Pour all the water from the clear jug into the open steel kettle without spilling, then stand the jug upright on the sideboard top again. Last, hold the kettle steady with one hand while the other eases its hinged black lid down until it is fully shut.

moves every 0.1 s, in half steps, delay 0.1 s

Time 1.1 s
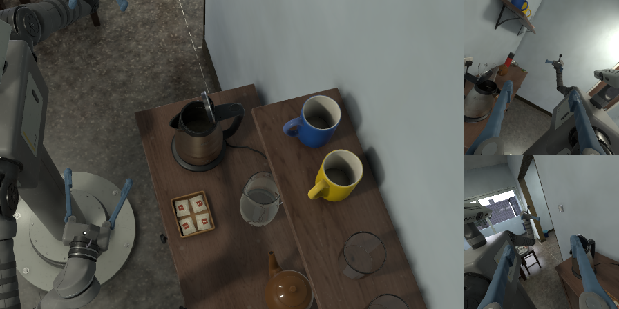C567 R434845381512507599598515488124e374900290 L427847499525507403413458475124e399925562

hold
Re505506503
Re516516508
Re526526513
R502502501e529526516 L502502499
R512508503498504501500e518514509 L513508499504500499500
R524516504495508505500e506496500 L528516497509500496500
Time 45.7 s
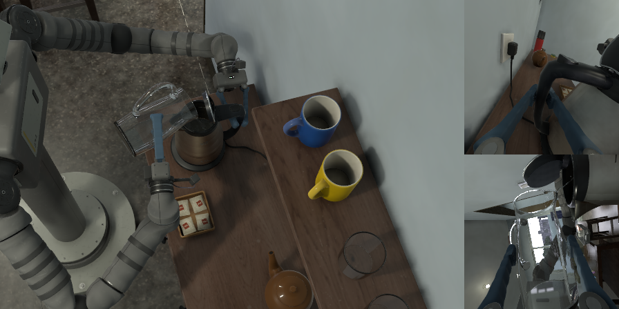C567 R462896439491491599495600508112e414914312 L523937456521521404404486476012e427930529

hold
hold
hold
hold
hold
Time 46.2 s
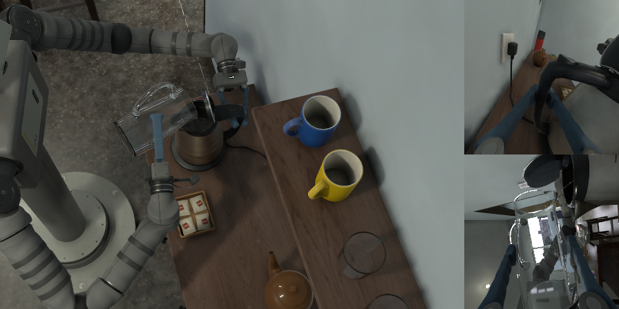C567 R462896439491491599495600508112e414914312 L523937456521521404404486476012e427930529

hold
hold
hold
hold
hold
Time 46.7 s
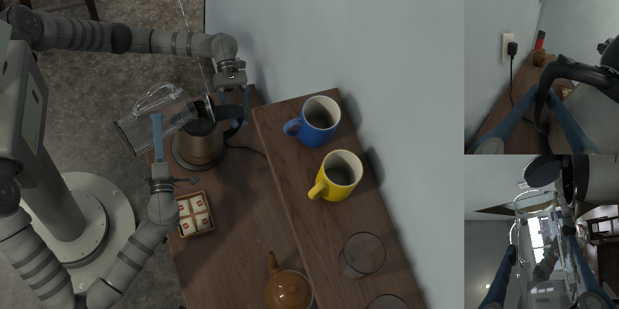C567 R462896439491491599495600508112e414914312 L523937456521521404404486476012e427930529

hold
hold
hold
hold
hold
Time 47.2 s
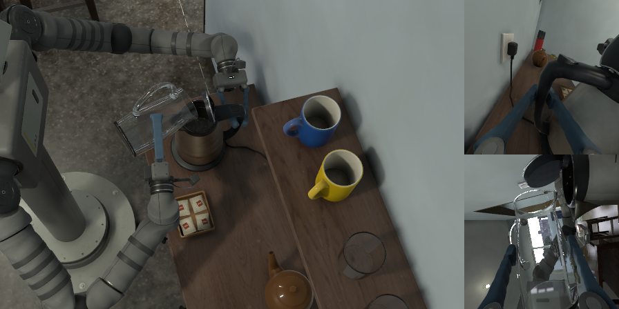C567 R462896439491491599495600508112e414914312 L523937456521521404404486476012e427930529

hold
hold
hold
hold
hold
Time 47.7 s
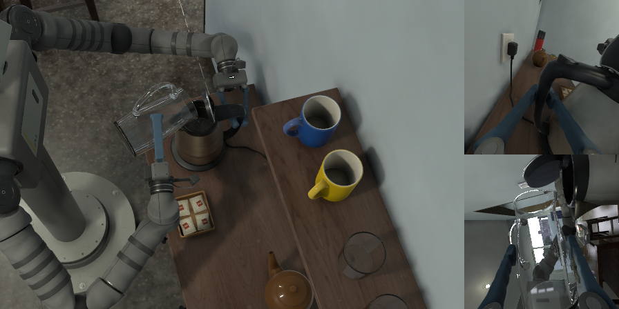C567 R462896439491491599495600508112e414914312 L523937456521521404404486476012e427930529

hold
hold
hold
R500494500499500504500
R500490500496500507500
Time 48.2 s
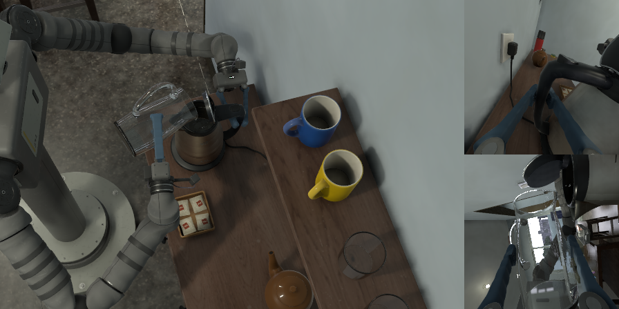C567 R462896439491492599494600508112e414914312 L523937456521521404404486476012e427930529

R502488501495500509500
R504486501495500509500
R504486501495500511500
R504484501495500511500
R504484501494500513500
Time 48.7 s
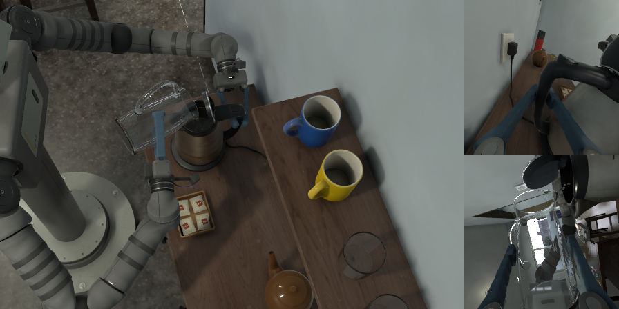C567 R463894440492495600488599504112e415911311 L523937456521521404404486476012e427930529

R504484501494500513500
R506484502494500513500
R506482502493500513500
R508482502493500513500
R508480502493500513500
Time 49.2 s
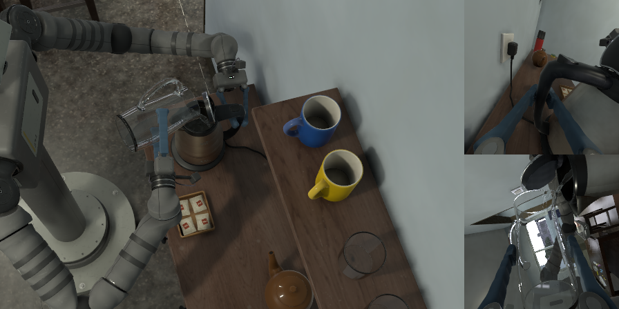C567 R464892440492500600480598499112e418906310 L523937456521521404404486476012e427930529

R508480502495500511500
R507482504495500511500
R505484503495500511500
R505486503495500509500
R505488503498500508500
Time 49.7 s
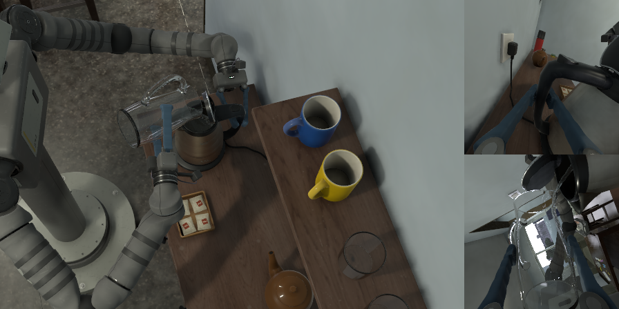C567 R466888441492504600471596493112e421900310 L523937456521521404404486476012e427930529

R504490501498500506500
hold
hold
hold
hold
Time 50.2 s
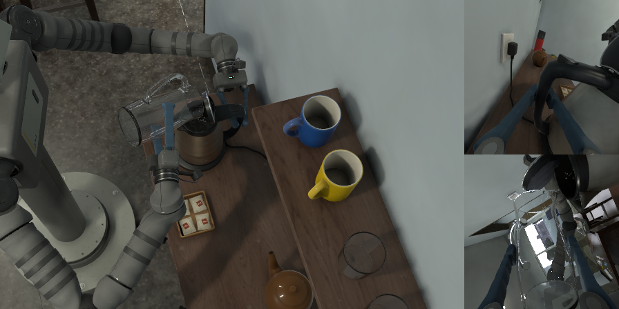C567 R466888441492505600469595492112e422898310 L523937456521521404404486476012e427930529

hold
hold
hold
hold
hold
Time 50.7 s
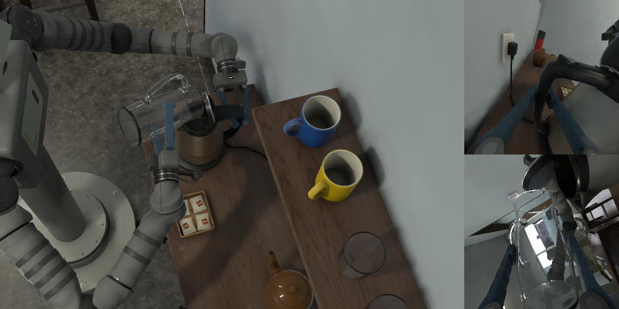C567 R466887441492505600469595492112e422898310 L523937456521521404404486476012e427930529

hold
hold
hold
hold
hold
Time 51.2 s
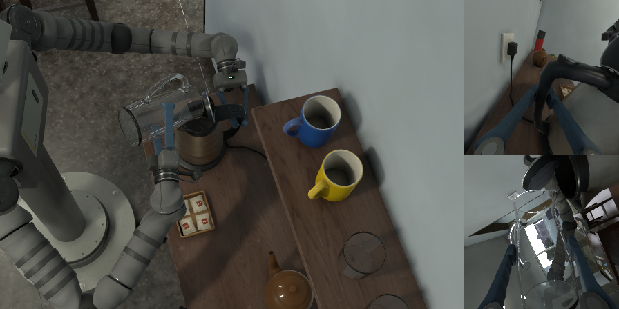C567 R466887441492505600469595492112e422898310 L523937456521521404404486476012e427930529

hold
hold
hold
hold
hold
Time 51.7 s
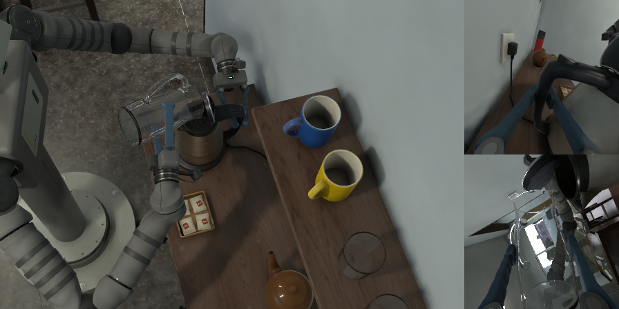C567 R466887441492505600469595492112e422898310 L523937456521521404404486476012e427930529

hold
hold
hold
hold
hold
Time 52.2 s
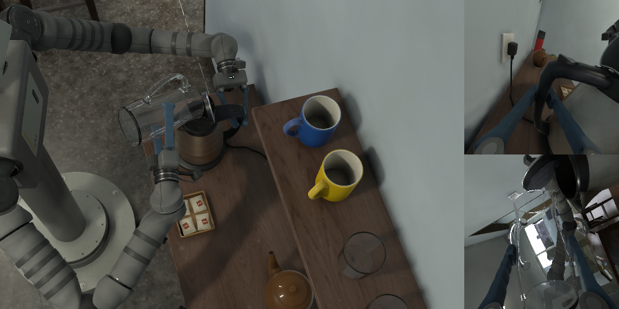C567 R466887441492505600469595492112e422898310 L523937456521521404404486476012e427930529

hold
R498500499502500499500
R494504498505500495500
R489510495509500488500
R485514494513500483500
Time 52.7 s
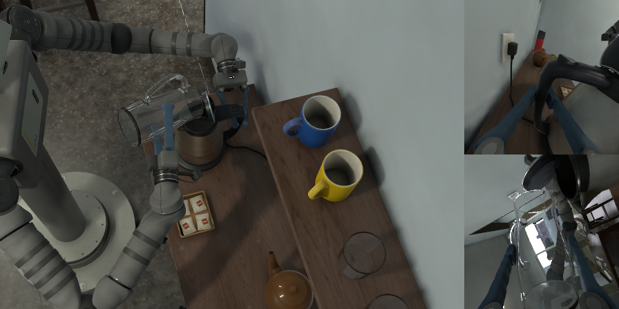C567 R465888440492503600472596494112e421900310 L523937456521521404404486476012e427930529

R480518490514500477500
R476520488518500472500
R473520485521500468500
R471520484524500465500
R469516484524500463500
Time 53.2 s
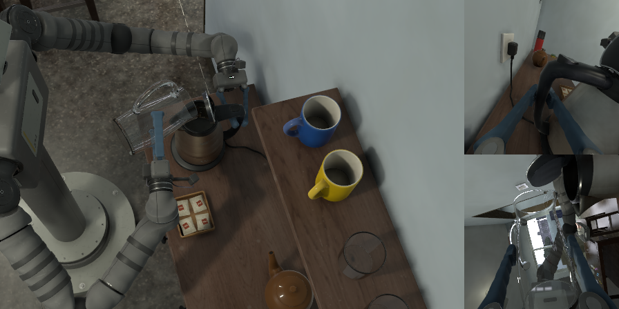C567 R461893438491492599494600507112e413912310 L523937456521521404404486476012e427930529

R467516483524500463500
R468514481524500463500
R470516480524502463500
R479518470522510464500
R490522460515518467500
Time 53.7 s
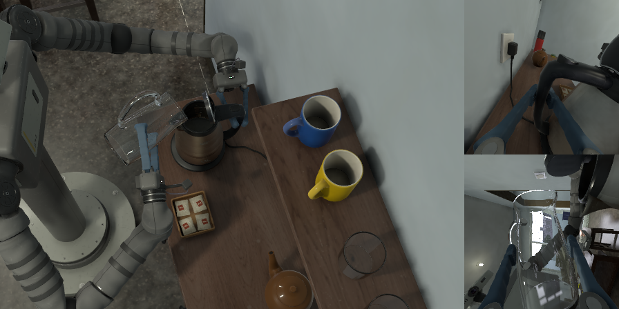C567 R455897434488480597521595523112e405921312 L523937456521521404404486476012e427930529

R506524448510528472500
R516526440505534474500
R523526436502538478500
R526526434499540479500
R528526433499540481500
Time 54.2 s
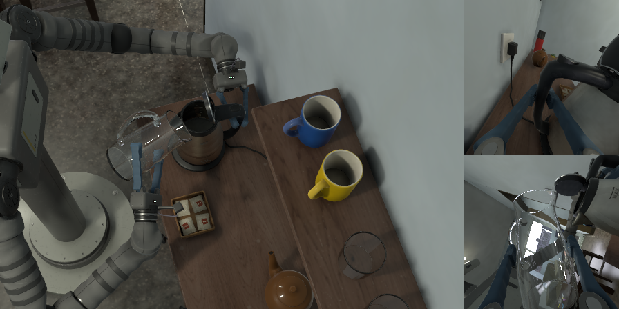C567 R457902422505476597545587519112e390926308 L523937456521521404404486476012e427930529

R528526433499540481500e422502483
R528524433501540482500e422508492
R528526433501542480500
R528526433501542480500
R529526431501542480500
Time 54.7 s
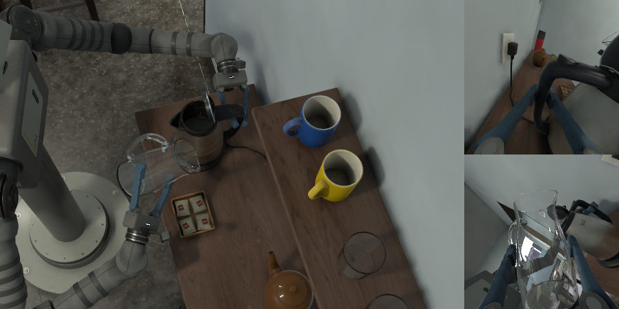C567 R464909406533474591563578500112e370928306 L523937456521521404404486476012e427930529

R529524431499540481500
R529524431499540481500
R530524434497540479500
R532526436495540478500
R534526441492538477500
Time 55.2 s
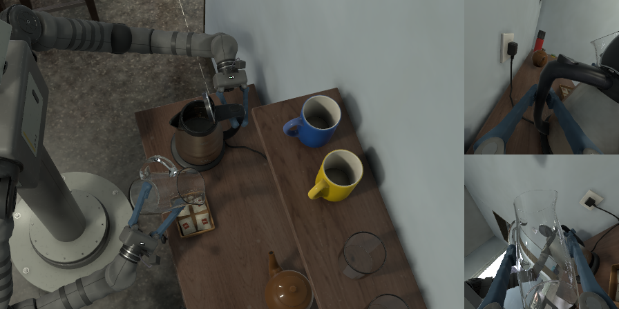C567 R470915391553469579571566478112e356936313 L523937456521521404404486476012e427930529

R536524443487538478500
R537524446485536477500
R537524446483536477500
R539524446483536477500
R539524446483536477500
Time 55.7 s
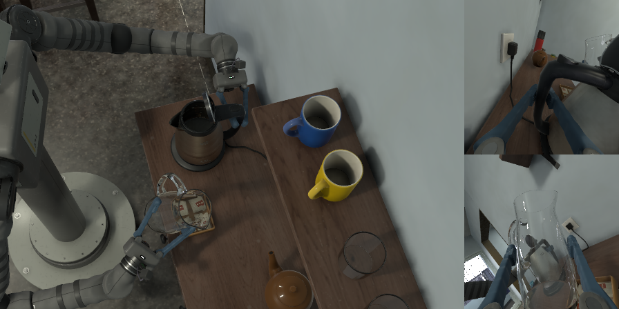C567 R478921379567467566572549451112e351943323 L523937456521521404404486476012e427930529

R537524446483534477500
R537524446483534477500
R537524446483536477500
R537524446483536477500
R537522446483536477500
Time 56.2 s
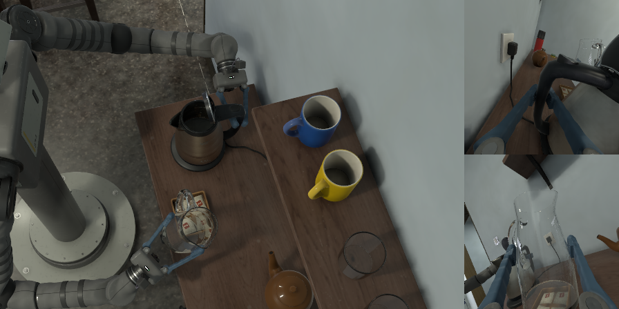C567 R485926368576464554564530430112e351950333 L523937456521521404404486476012e427930529

R537524446483536477500
R539530446483534479500
R539536448484532483500
R536540452485528488500
R532540459487524493500
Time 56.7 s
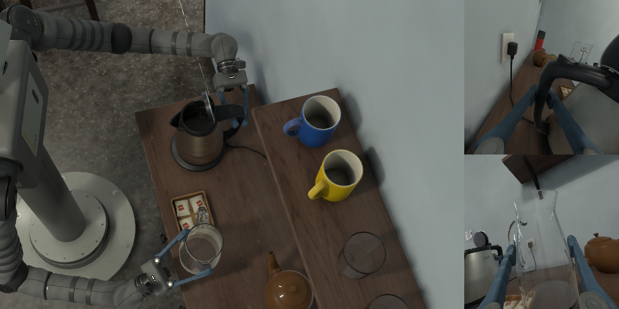C567 R493934356582458539546509412112e358957348 L523937456521521404404486476012e427930529

R525534467491518495500
R519524476494514498500
R512512487496508499500
hold
hold
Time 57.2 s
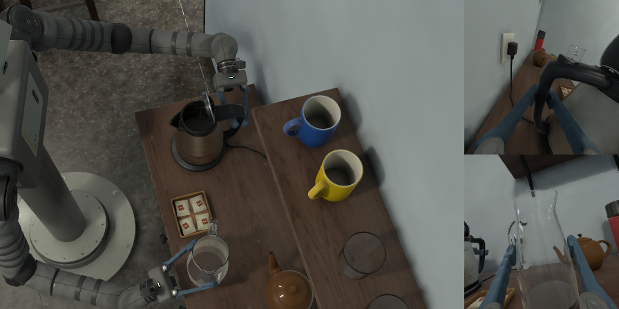C567 R497940351585459533538503407112e362958352 L523937456521521404404486476012e427930529

hold
hold
hold
hold
hold
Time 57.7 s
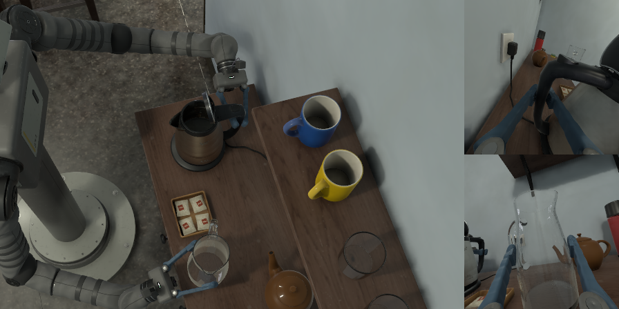C567 R497940351585459533538503407112e362958352 L523937456521521404404486476012e427930529

hold
hold
hold
hold
hold
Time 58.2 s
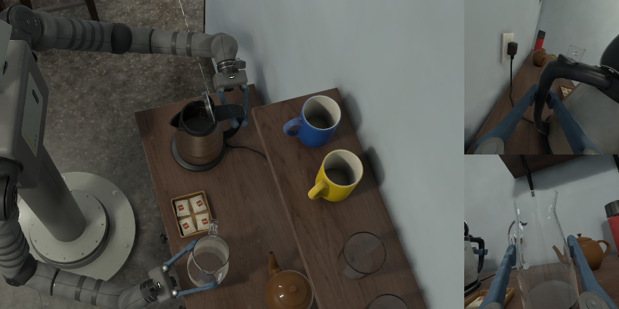C567 R497940351585459533538503407112e362958352 L523937456521521404404486476012e427930529

R500504500
R498512499501500496500
R496520499
R496524499502502494500
R499522498
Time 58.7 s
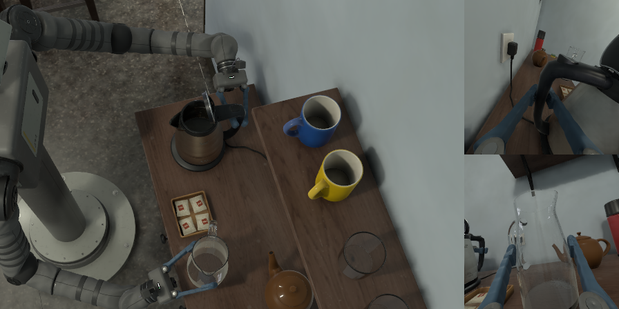C567 R497943351584457533538503407112e363958353 L523937456521521404404486476012e427930529

R501520498
R500516500
R498516501501500498512
R498510501
hold
